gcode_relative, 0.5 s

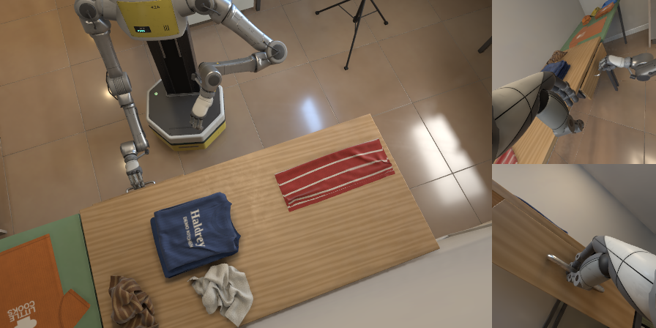R 721 -155 706, 87 25 -43, 41 11 91, 0, tips 18 45 134, 24 54 135, 6 49 133, -12 51 131. L 491 169 951, 7 -4 -100, -87 49 -8, 40, tips 14 -23 134, 25 -79 135, 6 -79 135, -11 -79 131. Base. Camera 1246 323 2459, -33 3 -94, 8 100 0

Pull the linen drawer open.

T1 G91 G1 X-10.0 Y-2.9 Z0.3
T1 M100 (thumb) -1.8 0.1 0.6
T2 G91 G1 X0.0 Y0.0 Z0.0 A0.0 B0.0 C0.0 S39.7
